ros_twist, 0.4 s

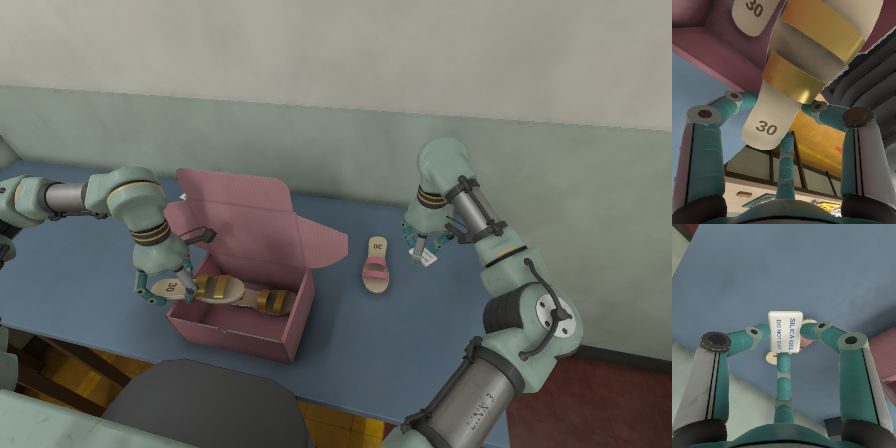R 565 -300 166, 0 0 -100, -32 95 0, 38, tips 0 -26 146, 25 15 146, -22 12 145. L 355 183 163, -15 0 -99, -29 -96 4, 55, tips 0 30 145, 38 -20 147, -31 -13 145. Base. Camera 81 -241 721, 68 19 -71, 23 -97 -4

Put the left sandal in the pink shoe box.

right_twist: {linear: {x: 0.000, y: -0.003, z: -0.001}, angular: {x: 0.00, y: 0.00, z: 0.00}}
right_gripper: {position: 0.023}
right_thumb: {thumb_x: 0.000, thumb_y: 0.000, thumb_z: 0.000}
right_index: {index_x: 0.000, index_y: 0.000, index_z: 0.000}
right_middle: {middle_x: 0.000, middle_y: 0.000, middle_z: 0.000}
left_twist: {linear: {x: 0.000, y: -0.149, z: -0.078}, angular: {x: -0.08, y: 0.10, z: -0.54}}
left_gripper: {position: 0.040}
left_thumb: {thumb_x: 0.000, thumb_y: 0.000, thumb_z: 0.000}
left_index: {index_x: 0.000, index_y: 0.000, index_z: 0.000}
left_middle: {middle_x: 0.000, middle_y: 0.000, middle_z: 0.000}
cmd_vel: {linear: {x: 0.000, y: 0.000}, angular: {z: 0.000}}
